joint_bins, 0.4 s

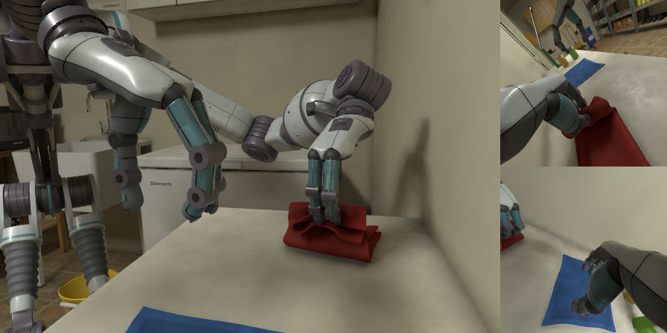R joints 117 24 -91 97 -122 60 -129, 791 118 167, 7 3 -100, 86 51 8, 74, tips 21 11 153, 30 105 155, 6 105 155. L joints 53 53 -10 94 89 -79 -46, 711 412 73, 8 -11 -99, -51 85 -14, 3, tips 25 -51 150, 31 -77 155, 6 -73 153. Torso joints 439. Camera 1134 24 259, -85 48 -19, 50 87 -3

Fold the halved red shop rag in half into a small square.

128 128 128 128 128 128 128 160 128 128 128 128 128 128 128 128 128 116 130 137 123 135 133 114 0 128 128 128 128 129 127 128 128 128 128
